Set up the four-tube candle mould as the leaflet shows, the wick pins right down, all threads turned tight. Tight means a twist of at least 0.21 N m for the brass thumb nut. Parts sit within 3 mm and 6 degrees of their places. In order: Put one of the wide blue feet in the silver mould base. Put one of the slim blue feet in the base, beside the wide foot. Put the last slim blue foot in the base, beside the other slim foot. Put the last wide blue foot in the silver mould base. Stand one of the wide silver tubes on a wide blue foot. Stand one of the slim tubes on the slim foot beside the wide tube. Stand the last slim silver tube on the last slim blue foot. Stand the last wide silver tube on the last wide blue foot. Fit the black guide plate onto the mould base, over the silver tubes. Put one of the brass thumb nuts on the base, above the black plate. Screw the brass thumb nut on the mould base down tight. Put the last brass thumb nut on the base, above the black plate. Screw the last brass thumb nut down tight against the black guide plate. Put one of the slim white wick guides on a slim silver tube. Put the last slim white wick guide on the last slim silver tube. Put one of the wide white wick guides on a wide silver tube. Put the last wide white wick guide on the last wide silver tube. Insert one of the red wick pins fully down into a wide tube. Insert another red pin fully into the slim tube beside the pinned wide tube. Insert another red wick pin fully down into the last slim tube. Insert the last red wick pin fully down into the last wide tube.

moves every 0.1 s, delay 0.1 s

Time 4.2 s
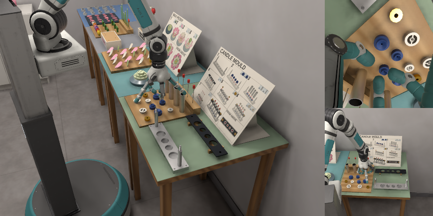C534 R497672527500600500472500596031t500476631i612463630m513518632r486518632l388463630e443522532

R498515503500503499500
R498515503500502500500
R498515502
R498514501
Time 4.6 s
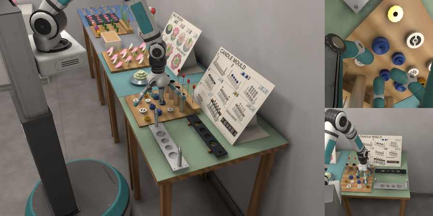C534 R496679529500600500476500597034t500475632i613463629m515520632r485520633l387463629e448526532

R498513501
R498512501
R499511501
R499510501
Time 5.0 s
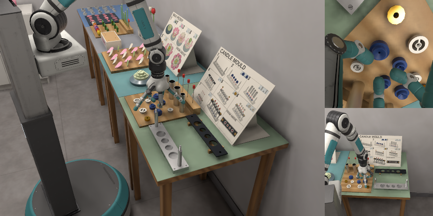C534 R496685529500600500476500597034t500475632i613463629m515520633r485520633l387463629e452530532

R498509501
R499508500
R499507500
R499506500
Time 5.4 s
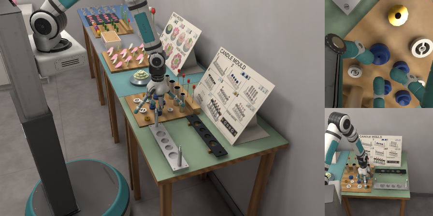C534 R496689530500600500476500597034t500475632i613463629m515520633r485520633l387463629e454533533

R499504500
R499503500
R499503500
R499502500
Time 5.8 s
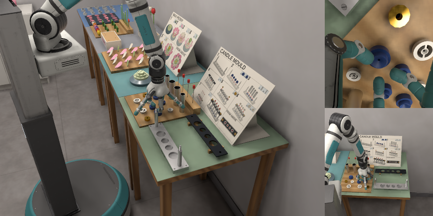C534 R496691530500600500476500597034t500475632i613463629m515520633r485520633l387463629e456535532

hold
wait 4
R499498499
hold
hold
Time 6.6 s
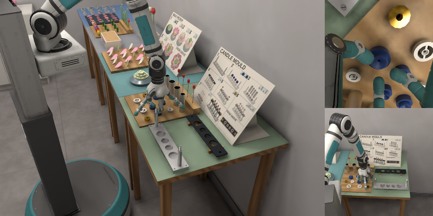C534 R496691530500600500476500597034t500475632i613463629m515520633r485520633l387463629e456535532

R499500500t500501500
R499505500t500504500m498497500r502497500
R499509500t500505500m497496500r503496500
R499509500t500505500
R499507500t500504500m497496500r503496500
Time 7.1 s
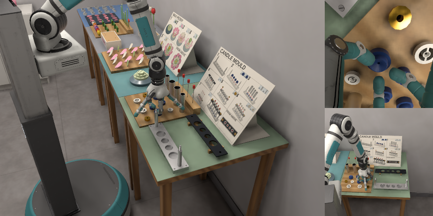C534 R496694530500600500476500597029t500478632i613463629m513518633r487518633l387463629e457537532

Rt500504500m497496500r503496500
Rt500499500m500499500r500499500
Rt500502498i498501501m499499498r501498498l502501501
Rt500504497i494502505m498497497r502497497l506502505
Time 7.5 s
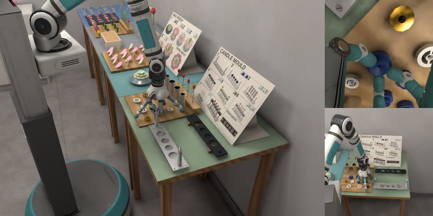C534 R496695530500600500476500597023t500481633i613463629m512516633r488516633l387463629e458538532

Rt500505496i494502505m497497497r503496497l506502505
Ri494502505l506502505
R499494500t500505497i494502505l506502505
R499486499i494502505l506502505
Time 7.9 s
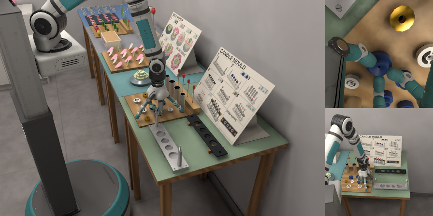C534 R496695530500600500476500597023t500480632i607465634m512516632r488516632l393465634e458538532

R499475498500502500500i494502504l506502504
R500465496499504500500i494502504l506502504
R502457490499507501500i494502504l506502504
R503454482499509502500i493502504l507502504
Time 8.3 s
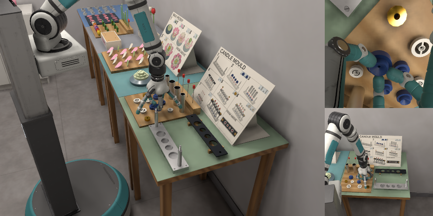C534 R496686529500600500479500598023t500481632i600468639m511516632r488516633l400468639e453531532

R506459472499511502500i493502504l507502504
R508466463499511502500i494502503l506502503
R510478456499511502500i495502503m498496498l505502503
R511488451499511502500
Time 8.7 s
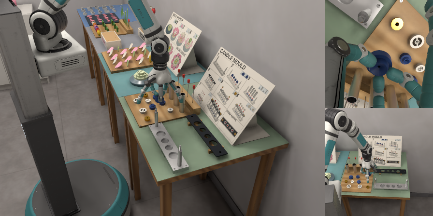C534 R498668517497600498494501600023t500481632i593470643m511516632r488516633l407470643e443522528

R511498449499512502500
R511505449498512502500
R510511450498511502500
R510515452498511502500
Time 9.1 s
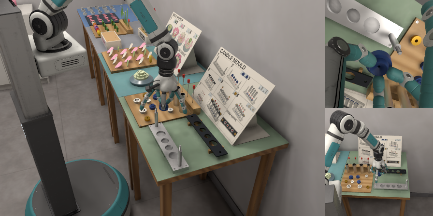C534 R503667496494600498512503599023t500481632i589471645m511516632r488516632l411471645e445526518

R510518453498511501500
R510521454497511501500
R510524455497511501500
R509526458498510501500
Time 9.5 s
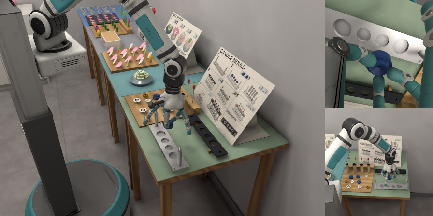C534 R508675475491600497528506596023t500481632i589471645m512516632r488516632l411471645e451537506

R507527464498507501500
R505526471498504500500
R504521482
R501516490
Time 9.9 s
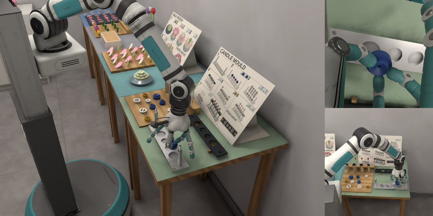C534 R511687458488599496539508592023t500481632i589471645m512516632r488516632l411471645e456552497

R500508497
R499502499500500500500
hold
hold
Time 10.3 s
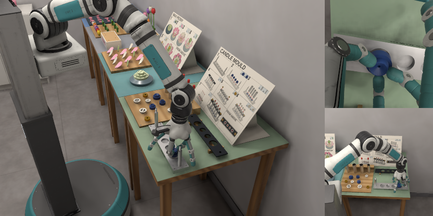C534 R512691456488599496539509592023t500481632i589471645m512516632r488516632l411471645e457557495

hold
hold
R499498501
hold
hold
R499499501
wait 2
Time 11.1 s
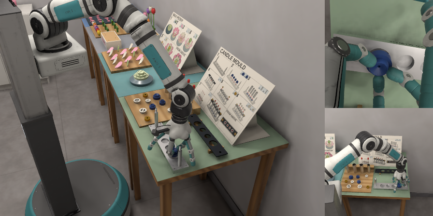C534 R512691456488599496539509592023t500481632i589471645m512516633r488516632l411471645e457557495

R499501500
R499503500
R499504500
R499502500
R500501501
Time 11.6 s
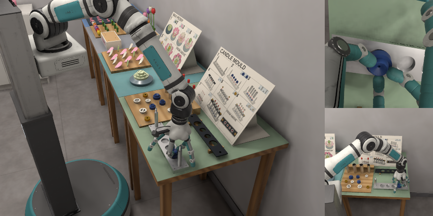C534 R512693456488599496539509592023t500481632i589471645m512516633r488516632l411471645e457558495

R501500501500500499500
R500500501500500498500
R499499501501500496500
R498500500502500494500
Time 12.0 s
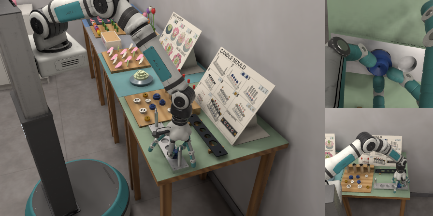C534 R512693456490599496539508592023t500481632i589471645m512516633r488516632l411471645e457558495

R497501500503500494500
R497502499502501495500
R497503499501501495500
R498503500501500497500
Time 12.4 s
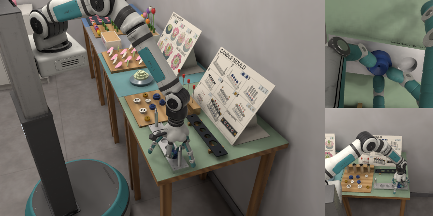C534 R512694456497600499540502592023t500481632i589471645m512516633r488516633l411471645e455556493

R498503501
R499502501
hold
hold
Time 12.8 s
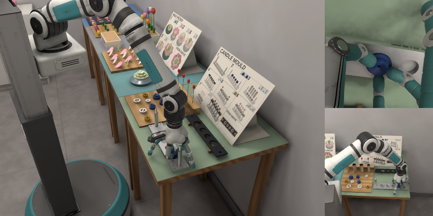C534 R512696456500600500540500592023t500480633i589471645m512515632r488516632l411471645e455557493

Rt500504497m499497498r502497498
R499500500t500501499m500499499r501499499
Rt500499500m500501500r500501500
Rm500501500
Rt500499500m501501500r499501500
Rt500498500m501502500r499501500
Rt500497500m502503500r498502500
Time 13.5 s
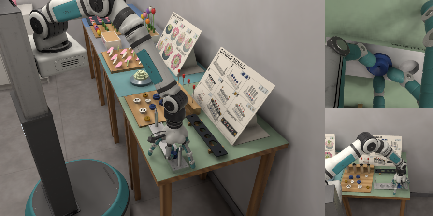C534 R512696456500600500540500592025t500479632i589471645m512516632r488517632l411471645e455557493

Rr498502500
R499497501i502499499l498499499
R499490501i512496493l488496493
R498481504i516495490l484495490
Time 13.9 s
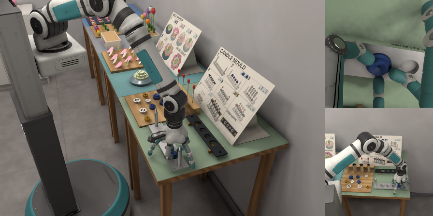C534 R512695456500600500540500592030t500477632i590471645m514519632r486518632l410471645e455557493

R495472514i517494489l483494489
R492467525i512496491l488496491
R490467536500501500500i509497493l491497493
R487470544
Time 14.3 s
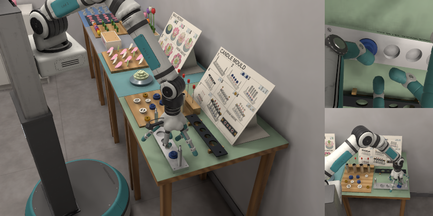C534 R510683463500600499540500592031t500477632i608465633m514519632r486519632l392465633e452546497

R486475548500501500500i504499497l496499497
R486479549
R485482551501501500500
R485484552501502501500
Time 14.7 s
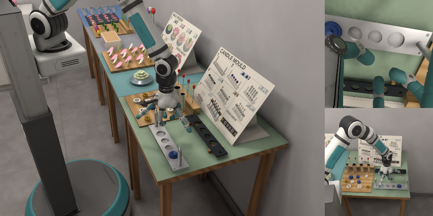C534 R504673484501600499541501591031t500477632i612464630m514519632r486519632l388464630e447532509

R485487552i502499498l498499498
R485490553500501500500
R484495553501501500500
R484499553501501500500i501500499l499500499
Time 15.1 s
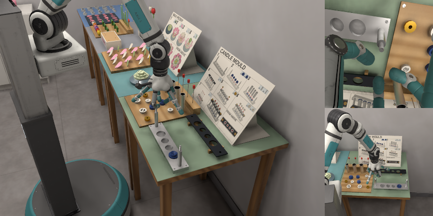C534 R498668507500600499544501590031t500477632i613463629m514519632r486519632l387463629e443523521

R485505552501501500500
R485511551501501500500
R486520547501501500500
R488529541500501500500
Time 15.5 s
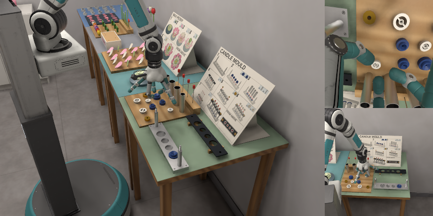C534 R492672530500600499545500589031t500477632i613463629m514519632r486519632l387463629e442520532

R491536530500501500500
R494537519
R496530509
R498521503
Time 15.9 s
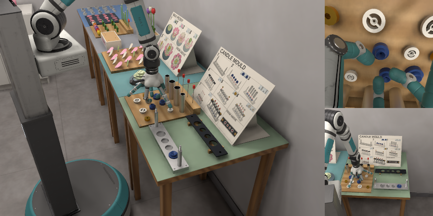C534 R489687542500600499546501589031t500477632i613463629m514519632r486519632l387463629e451529540

R499510500
hold
hold
R499499500
hold
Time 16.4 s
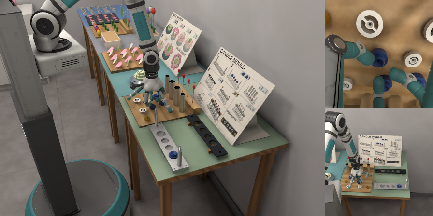C534 R489691542500600499546500589031t500477632i613463629m514519632r486519632l387463629e454533541

R499500499
hold
R500500499
hold
hold
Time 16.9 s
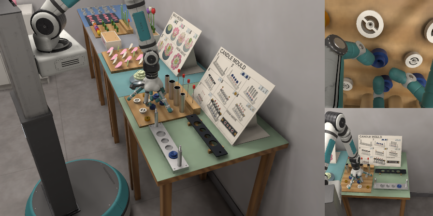C534 R489692542500600499546500589031t500477632i613463629m514519632r486519632l387463629e455533541

R499499500
R499502500t500503500m498498500r502498500
R499507499t500505500m497497500r503497500
R499509499m497497500
R499507499t500504500m497496500r503496500
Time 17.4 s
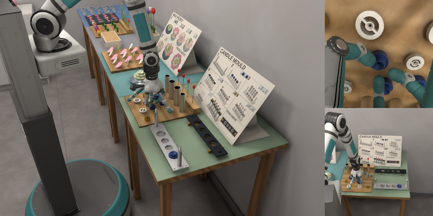C534 R489694542500600499546500589025t500480632i613463629m512517632r488517632l387463629e456534541

R499504500t500504500m498496500r503496500
Rt500504500m498496500
R499500500t500505500m497496500r503496500
Rt500500499m499500500r500499500
Rt500502498i498501502m499499498r501498498l503501502
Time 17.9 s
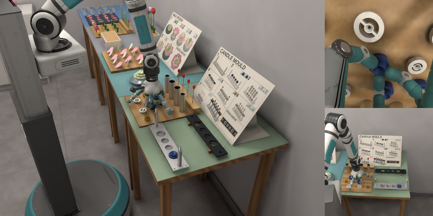C534 R489695542500600499546500589016t500484633i613463629m510513633r491513633l387463629e457536541

Rt500504496i494502505m498497496r502497496l506502505
Rr503496496l506502505
Rt500504498i494502505m498497498r502497498l506502505
R499496499i494502505l506502505
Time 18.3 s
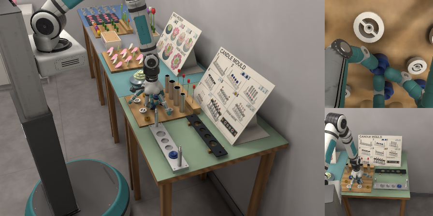C534 R489696542500600499546500589016t500484632i608465633m509513632r491513632l392465633e457536541

R499489499i494502505l506502505
R500479498t500505497i494502504m498497498r503496498l506502504
R501468495500500501500i494502504r503496497l506502504
R502460489500499501500i493502504m497496498l507502504
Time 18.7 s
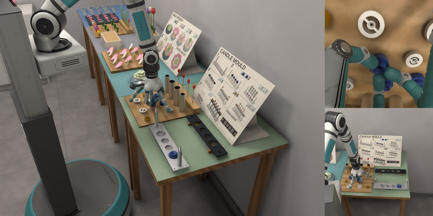C534 R489689542500600499546500589016t500485632i601467638m509513632r491513632l399467639e454533541

R505456480500498501500t500505496i493502504l507502504
R507458470500498502500i493502504l507502504
R510463461499498503500i493502504l507502504
R512471455499498503500
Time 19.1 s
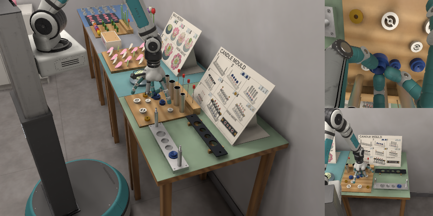C534 R491671531498600499544501590015t500485632i594470643m509513633r491513632l407470643e443521535

R513480451499498502500
R513487449499498502500
R513494448499498502500
R514500447499497502500
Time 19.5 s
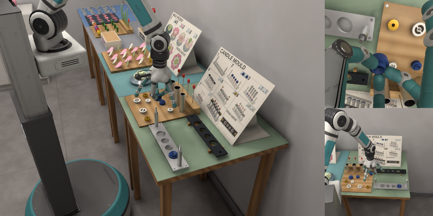C534 R497664510494600499541504591015t500485632i590471645m509513633r491513632l411471645e440520526

R514505447499497502500
R513511449498498502500
R512517451498498502500
R511524454499498502500
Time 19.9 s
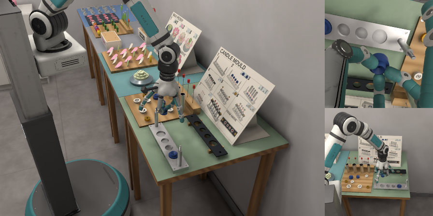C534 R503667487491600497537506593015t500485632i590471645m509513633r491513632l411471645e445527515

R511530458499498501500
R509535466499498501500
R506538476
R503534486
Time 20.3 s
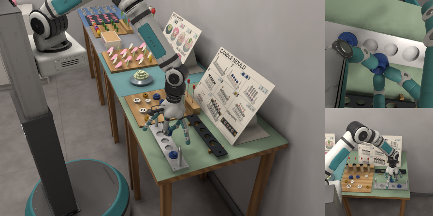C534 R507681470488599497534507594015t500485632i590471645m509513633r491513632l411471645e453541504

R501525494
R499515498
hold
hold
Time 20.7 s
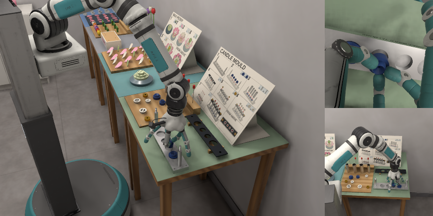C534 R508691467488599496534508594015t500485632i590471645m509513633r491513632l411471645e457551500

hold
hold
R498502500
R497505500
R497505501
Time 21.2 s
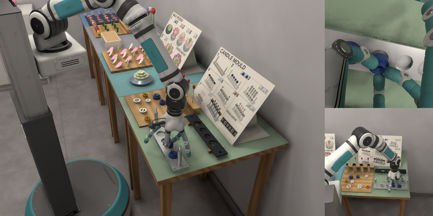C534 R508692467489599496534508594015t500485632i590471645m509513633r491513632l411471645e457551500

R498502501
R500501501
hold
R500499501500500498500
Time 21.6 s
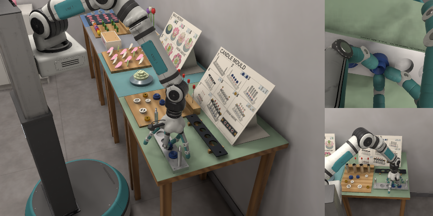C534 R508694467489599496534508594015t500485632i590471645m509513633r491513632l411471645e457552500

R500499500501500496500
R499500500502500495500
R498501500502500494500
R497502500502500494500i499500500m497496496r501495497
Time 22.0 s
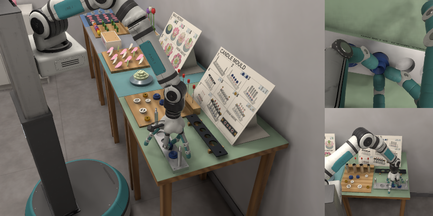C534 R508694467493600497535505594015t500485632i590471645m509513633r491513632l411471645e456552499

R497503499502500495500
R498504500
R498505500
hold
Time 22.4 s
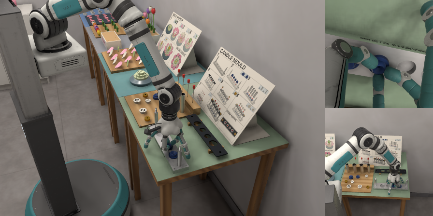C534 R507695467500600500535500594015t500484632i589471645m509513632r490512632l411471645e455551497

R499500501
R499500501
hold
Rt500504497m498497498r502497498
Rt500501499m499499499r501499499
Rt500499500m500501500r500501500
Rr499501500
Rt500499500m501501500
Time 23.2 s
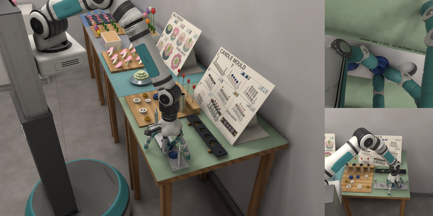C534 R508696467500600500535500594017t500483632i589471645m509513632r490513632l411471645e455551497

Rt500499500m501501500r499501500
Rt500496500m503503500r498503500
Rt500495500r497504500
Ri502500499r498503500l498500499
Rt500499500i512496493l488496493
R499497500i513496492m500501501r500501501l487496492
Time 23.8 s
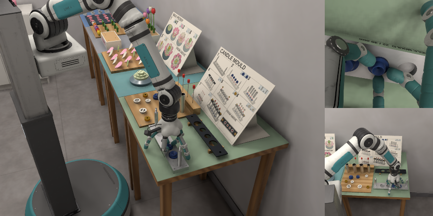C534 R507696467500600500535500594025t500478632i589471645m512516632r487516632l411471645e455551497

R499491501i513496492m500501501l487496492
R499482502i511496492l488496491
R499473509i508497494l490496492
R498466517i507498495l492497493
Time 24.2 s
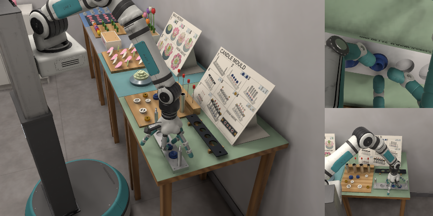C534 R507693468500600500535500594026t500479632i603467636m512517632r487517633l396466636e454549498

R497463527500501500500i505498496
R496463534500502500500i504499497l497499497
R496465538500503500500i503499497
R496468540501503500500
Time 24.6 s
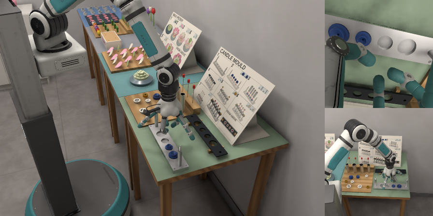C534 R507678478500600499536500593026t500479632i611464631m512517633r487517633l388463630e449535506

R496470542501503500500
R495472544500503500500
R495475546500502501500
R495478547501502501500
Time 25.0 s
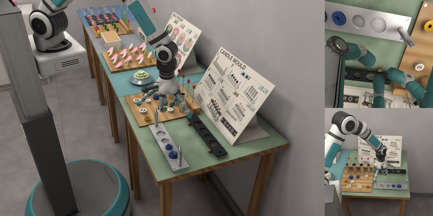C534 R505665496501600499541500591026t500479632i613463629m512517633r487517633l387463629e443524518

R495482547501503500500
R495485548501503500500
R495491550500502500500
R495497550500502500500
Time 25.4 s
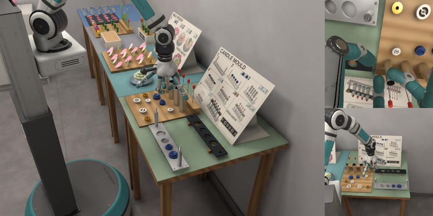C534 R504657517500600500544500590026t500479632i613463629m512517633r487517633l387463629e438517529

R495506549501503500500
R495515546501503500500
R496527540501503500500
R496536533501502500500
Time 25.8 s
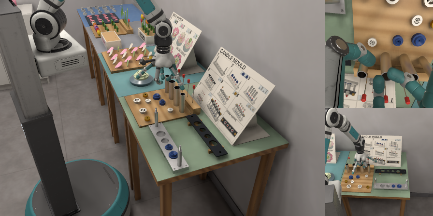C534 R502659539500600499548501588026t500479632i613463629m512517633r487517633l387463629e438517538

R497543524501502500500
R498545517501502500500
R498543510500502500500
R499538505500501499500
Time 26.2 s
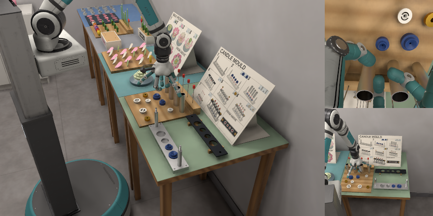C534 R501677550499600500551501586026t500479632i613463629m512517633r487517633l387463629e449527545

R499529501
R499519500
R499509500
hold
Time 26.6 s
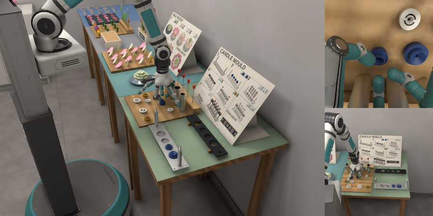C534 R501691552500600500552500586026t500479632i613463629m512517633r487517633l387463629e457537546

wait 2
R499499499
hold
R499499498
hold
